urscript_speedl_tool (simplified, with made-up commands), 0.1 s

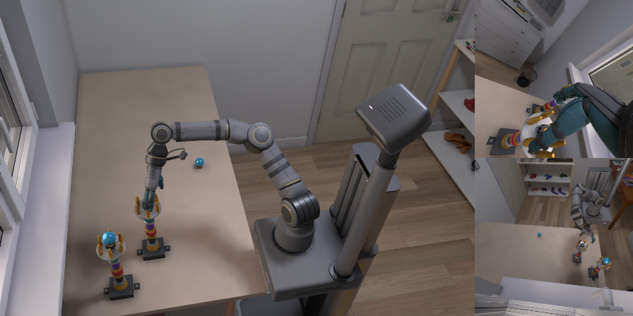R -210 1128 946, 0 100 0, -29 0 -96, 81, tips 13 -10 103, 19 88 105, 5 85 106. Base. Camera 1453, 3 70 71, 100 -5 0

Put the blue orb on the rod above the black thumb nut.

speedl(in_tool([0.000, 0.000, 0.000, 0.00, 0.00, 0.00]), a=5)
rq_move(0)
set_thumb([0.000, 0.000, 0.000])
set_index([0.000, 0.000, 0.000])
set_middle([0.000, 0.000, 0.000])
set_base([0.000, 0.000, 0.00])
